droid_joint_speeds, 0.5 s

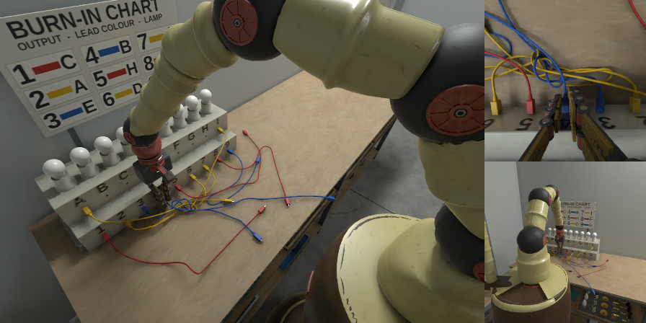R joints 4 39 31 70 0 40 13, 695 -51 44, 0 -1 -100, 28 96 -1, 12. Torso joints 221. Base. Camera 280 290 688, 28 -66 -70, -91 -41 2

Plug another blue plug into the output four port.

[0.01, 0.00, 0.00, 0.00, 0.02, 0.00, -0.03, 1.00, 0.000, 0.000, 0.000, 0.000]
